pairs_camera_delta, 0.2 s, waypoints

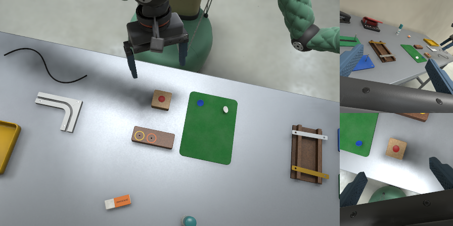R -27 -113 640, 3 59 81, -95 27 -17, 110. L 600 -101 649, -79 58 -19, -59 -81 -3, 110. Camera 700, 7 -32 -94

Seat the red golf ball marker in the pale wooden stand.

done
